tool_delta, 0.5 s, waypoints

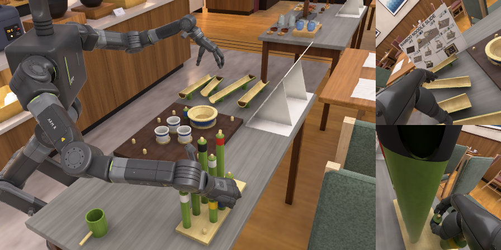R 59 745 730, -3 94 34, 100 0 9, 24, tips 15 27 124, 23 65 125, 6 66 125, -10 40 67, -22 39 59. L 64 626 1508, 0 100 0, -93 0 37, 96, tips 15 12 123, 21 -106 124, 4 -106 125, -13 -107 122, -28 -104 102. Base. Camera 801, -3 54 84, 100 6 0

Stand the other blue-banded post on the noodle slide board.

R500500500500500500483t500505499i500497499m500496499r500500499l501500499 L500500500500500500500 B500500500
